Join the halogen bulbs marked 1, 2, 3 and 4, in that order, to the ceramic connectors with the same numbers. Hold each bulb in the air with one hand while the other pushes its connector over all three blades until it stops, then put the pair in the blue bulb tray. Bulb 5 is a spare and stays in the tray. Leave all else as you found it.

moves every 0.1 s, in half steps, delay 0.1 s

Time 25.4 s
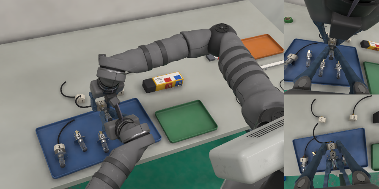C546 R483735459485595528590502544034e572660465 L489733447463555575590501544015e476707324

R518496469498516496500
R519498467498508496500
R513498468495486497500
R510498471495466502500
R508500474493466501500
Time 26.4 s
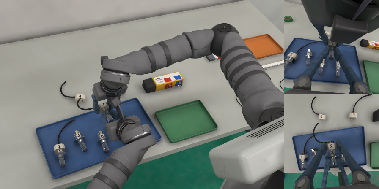C546 R485735456485595528590502544034e573660465 L490733446464555575590501543015e476707323

R508500477498486499500
R505498475498466503500
R507500476498468503500
R508500477497484501500
R507500479498504496500
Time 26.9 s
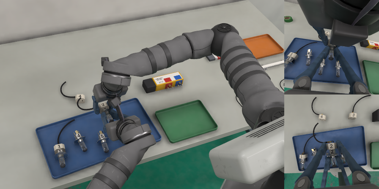C546 R486735455482594529588502548034e574660466 L491733446464555575590500543015e476707324

R509500480498516496500
hold
R506500481496504495500
R501500489493498496500
R494502499
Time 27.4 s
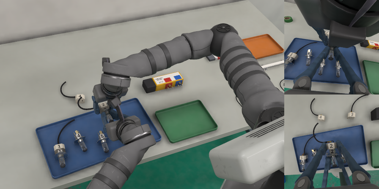C546 R486735455484594530590501543034e573660465 L490733446464555575590500543015e476707323

R490502506
R489502512e494494499
hold
hold
hold
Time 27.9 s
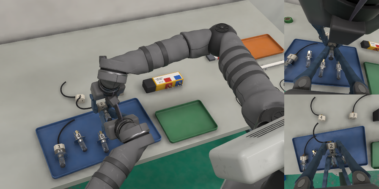C546 R484735457485595527590501544034e572660465 L489733448463555575590501544015e476706324

hold
hold
R500500500502500501512
hold
hold
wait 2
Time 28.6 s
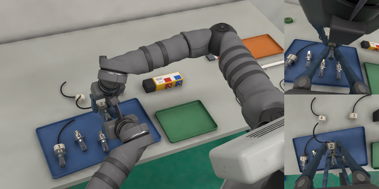C546 R484735457485595528590502544039e572660465 L489733448463554575590501544015e476707324

hold
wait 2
R496488511
R493476524 L504498500
R495466545498502499500 L526500499500502500500
R501468563498504499500 L556500499500506500500
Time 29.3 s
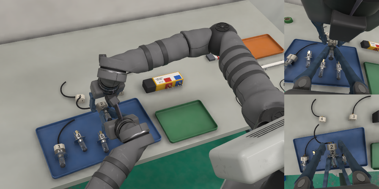C546 R483734458484595528590502544046e572659465 L489733448463555575590501544015e476706324

R515484575498510499500 L593504498500512500500e526512515
R526502579498514499500 L620506499500518500500e534514517
R536520578497520498500 L639514498503520499500e544520520
R543534575497522498500 L638528500503518499500e551526520
R546542570497522498500 L607558498e547530511
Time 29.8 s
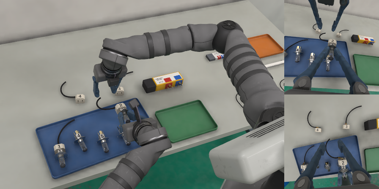C546 R488732475488596527593501536046e578659466 L511734447471554579594500534015e484711328

R545546567499522497500 L565582498500506500500e537528500
R543546566499520497500 L529588498
R538546563499516497500 L510574499
R533542555500512500500 L503552499
R524536543500506500500 L500534500500500500516
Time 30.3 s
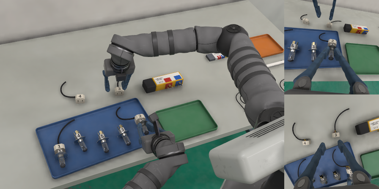C546 R496741487494596527597500523046e582662467 L522748447474554580595500531015e490715328

R514522528
L500508500
hold
R500500500
hold
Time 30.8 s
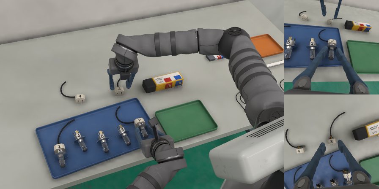C546 R499745493494596527598500521046e583664467 L522753447474554580595500531031e491716327

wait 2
L500468491e487492499
L496438482503498499500
L476420466511488504500
L452428455522478510500
L434458454531470515500e497538452
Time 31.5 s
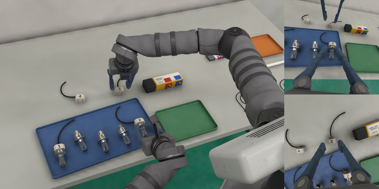C546 R499745493494596527598500521046e583664467 L521745444472552581595500532031e488716326

L431490459534468517500e503538454
L449512469529476514500
L469518478520484509500
L485512487
hold
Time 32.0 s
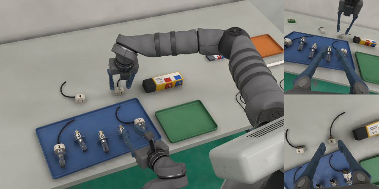C546 R499745493494596527598500521046e584664467 L510741437454533582587500549031e488723317

hold
hold
L500502500
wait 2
R499520506 L497522505
R499538511 L493544512
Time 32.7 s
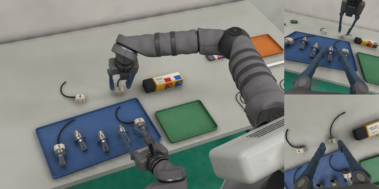C546 R499745493494596527598500521046e583664467 L509742436452531582586500550031e489723316

R498554515 L490560517e507500508
R497554514 L488556521e507496511
R498544512 L487544518e505494512
R500532509500500500460 L489530515500500500469
R500518504500500500460 L495518509
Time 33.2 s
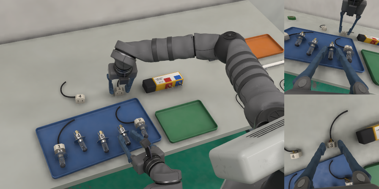C546 R498754496495596527598500520046e581668466 L507752439452531582586500551031e490723318

R500508500500500500460
R500502500
R500500500500500500465 L500500500
hold
hold
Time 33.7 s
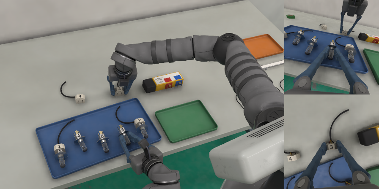C546 R498757496494596527598500520034e581669466 L506754440452531582586500551015e491723319

hold
R500486500 L500486500
R501466498 L499470502498502499500
R499426490497502501500 L492444509487508495500e468472512
R495392476494502499500 L487426518473516491500e448446523
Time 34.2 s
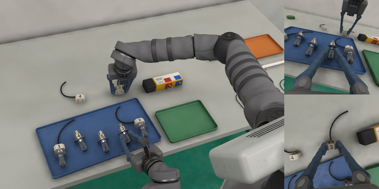C546 R498752496494596527598500520034e582667466 L506750441453533582587500549015e489722319

R485378441488502498500 L480420530459528488500e426414536
R483386405482500495500 L480426539450538483500e420388544
R485416385482500495500 L477438544453540482500e426380545
R491444387484500496500 L479450545460538482500
R499470412 L482464536474528485500
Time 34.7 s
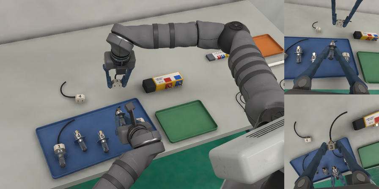C546 R496732481496598518598501520034e582659467 L502737448474559577595504530015e477706325

R500484443 L487476527485518489500
R502494469 L492488514
hold
R501500494
L499500502
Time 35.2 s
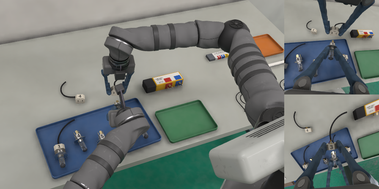C546 R496729471497599515598500520034e581657467 L499733452485567573598500519015e472695330

hold
hold
hold
R501514494498500499500
R503526486
R504536481
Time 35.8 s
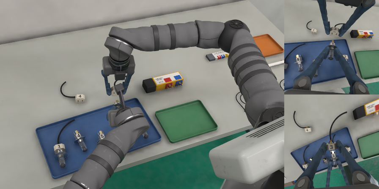C546 R496729471497599515598500520034e581657467 L499733452485567573598500519015e472695330

R502534480
R502526485
R501516489
R501508489
R500502491
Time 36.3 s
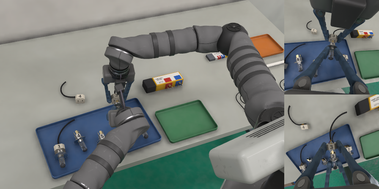C546 R496736467497599514598500520034e581660467 L499733452485567573598500519015e472695330

R501498489
R503498490498500499500
R504498489
R502498488
hold
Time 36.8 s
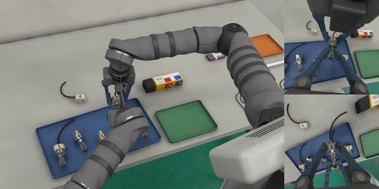C546 R497736465497599514598500519034e581660467 L499733452485567573598500519015e472695330

L499500502
hold
hold
R504498481498508499500
R507496472497514498500
R508496465497516498500
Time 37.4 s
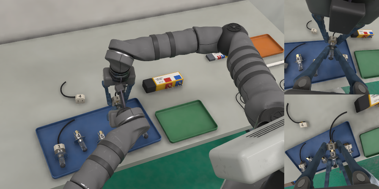C546 R497735464498599515599500516034e581660467 L500733451485567573598501519015e472695329

R506496465495508497500 L497500505500500500500
R504498468494486499500
R501498470495466502500
R501498473495466502500 L495502513502500501500
R502500476495482502500
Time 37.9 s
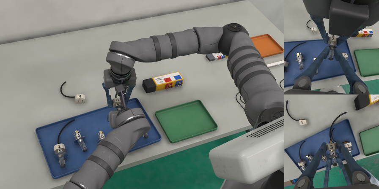C546 R497735462496599514597501524034e582660467 L500733450486568572598500519015e471694329

R504500477495512497500e491494500 L494502515
R507500476497534494500
R507498476497532494500
R504498477496514495500
R502498476497486501500
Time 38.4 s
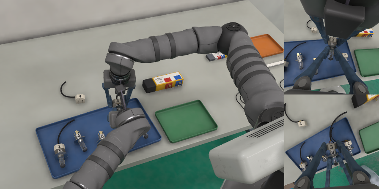C546 R498735461499599515599499512034e580659466 L500733450486568572598501519015e471694329

R499498477498466503500
R502498476499468502500
R504498477497484501500
R504500477497504498500
R506500478498516496500
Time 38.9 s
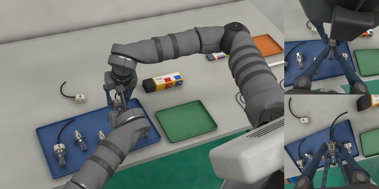C546 R498735461495599516597501525034e582659467 L500733450485568572598501520015e472695329

hold
R502500480495504497500
R500500491
R497500501492498498500
R497502510494498499500
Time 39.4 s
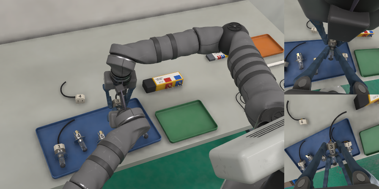C546 R498735461497599515598500519034e581660467 L500733451485568572598501519015e472694329

R497502514
R498500512500500500500
hold
hold
hold
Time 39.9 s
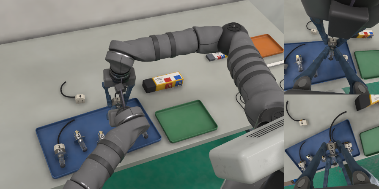C546 R497735463497599514598500519034e581660467 L499733453485567573598501519015e472694330

R500500500
R501500498502500501512
hold
hold
hold
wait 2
